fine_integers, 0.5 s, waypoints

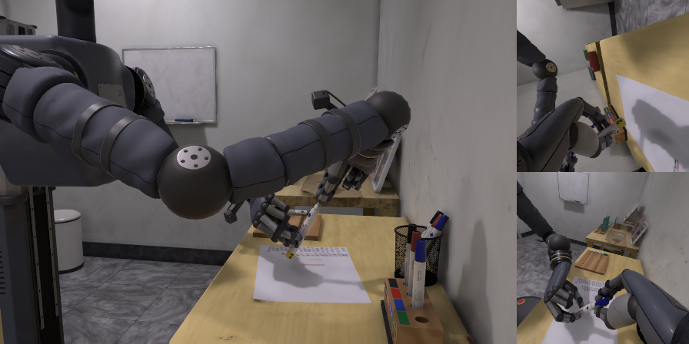R 541 -54 176, -43 17 -89, 18 98 9, 4, tips 16 37 124, 23 56 126, 6 56 125, -10 43 56, -22 42 51. L 489 -34 86, 84 -29 -46, 32 95 -1, 10, tips 16 -35 124, 23 -59 126, 7 -59 124, -10 -43 56, -22 -41 51. Base. Camera 473 -866 354, -7 98 -16, 100 7 0
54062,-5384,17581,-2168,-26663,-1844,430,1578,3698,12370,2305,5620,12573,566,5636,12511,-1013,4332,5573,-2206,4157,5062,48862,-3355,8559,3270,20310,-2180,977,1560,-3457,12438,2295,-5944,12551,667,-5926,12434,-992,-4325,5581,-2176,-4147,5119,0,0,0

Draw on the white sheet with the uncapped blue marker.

55167,-6483,19564,-2991,-26521,-2015,0,1478,4881,11975,2270,4793,12267,622,4954,12118,-1024,4355,5561,-2157,4163,5094,48801,-2937,8489,2624,21851,-2655,0,1879,-5443,11644,2146,-4850,12153,567,-5029,12038,-1004,-4353,5556,-2138,-4147,5123,2,0,-2
